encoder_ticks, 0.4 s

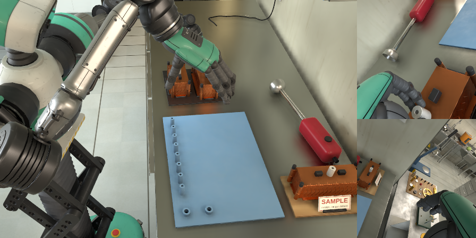R joints 123 34 -73 83 -96 103 -132, 480 -131 578, 0 0 -100, 100 0 0, 96, tips 15 -12 123, 21 106 124, 4 106 125, -13 107 122, -28 104 102. L joints 54 82 -71 55 130 -50 -58, 430 646 110, -1 -3 -100, -98 21 0, 14, tips 15 -32 125, 24 -60 126, 6 -61 125, -10 -43 56, -22 -42 51. Torso joints 385. Base. Camera 533 -667 990, -12 72 -68, 98 18 1
3446,2438,1215,2994,957,3223,542,96,15,-12,123,21,106,124,4,106,125,-13,107,122,-28,104,102,2663,2987,1241,2671,3523,1483,1393,14,15,-32,125,24,-60,126,6,-61,125,-10,-43,56,-22,-42,51,385,0,0,2048

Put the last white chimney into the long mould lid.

3446,2438,1215,2994,957,3223,542,96,15,-12,123,21,106,124,4,106,125,-13,107,122,-28,104,102,2669,2992,1245,2677,3515,1477,1404,23,15,-25,125,24,-67,125,6,-68,125,-10,-43,58,-21,-41,52,385,0,0,2048
